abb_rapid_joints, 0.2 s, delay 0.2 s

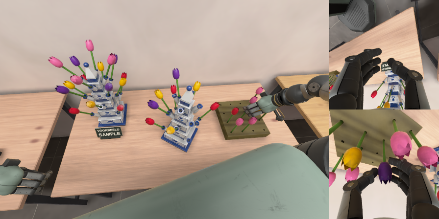R joints 97 102 -124 95 -41 6 -23, 390 -607 192, 39 12 -91, -28 96 1, 27, tips 0 -22 145, 23 18 146, 0 23 147, -23 20 146. L joints 101 94 -113 131 -68 0 -10, 349 363 275, 10 -25 -96, 71 70 -10, 14, tips 0 16 145, 23 -15 146, 0 -15 147, -23 -15 147. Torso joints 857. Base. Head -19 55. Camera 121 -24 832, 54 -18 -82, -32 -95 0
T_ROB_R: MoveAbsJ [96.9,102.3,-124.5,95.1,-40.5,6.3,-23.3], vmax, fine, tool0;
T_ROB_R: g_MoveTo 27.3;
T_ROB_R: Set_thumb [0.0,-21.6,144.9];
T_ROB_R: Set_index [23.0,18.2,145.9];
T_ROB_R: Set_middle [0.0,23.4,146.9];
T_ROB_R: Set_ring [-23.0,19.6,145.8];
T_ROB_L: MoveAbsJ [101.3,94.0,-113.1,130.5,-68.3,0.0,-9.7], vmax, fine, tool0;
T_ROB_L: g_MoveTo 13.5;
T_ROB_L: Set_thumb [0.0,16.5,145.0];
T_ROB_L: Set_index [23.0,-14.6,146.3];
T_ROB_L: Set_middle [0.0,-14.8,146.6];
T_ROB_L: Set_ring [-23.0,-15.3,146.7];
Set_torso [857.0];
Set_base [0.0,0.0,0.0];
Set_head [-18.9,55.4];

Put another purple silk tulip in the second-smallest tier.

T_ROB_R: MoveAbsJ [97.3,107.2,-108.1,100.3,-57.4,5.9,-22.8], vmax, fine, tool0;
T_ROB_R: g_MoveTo 11.7;
T_ROB_R: Set_thumb [0.0,-16.4,143.7];
T_ROB_R: Set_index [23.0,16.7,145.8];
T_ROB_R: Set_middle [0.0,15.5,145.9];
T_ROB_R: Set_ring [-23.0,18.6,145.8];
T_ROB_L: g_MoveTo 14.1;
T_ROB_L: Set_thumb [0.0,16.8,144.6];
T_ROB_L: Set_index [23.0,-14.8,146.3];
T_ROB_L: Set_middle [0.0,-15.4,146.4];
T_ROB_L: Set_ring [-23.0,-15.4,146.7];
Set_base [0.1,0.1,0.0];
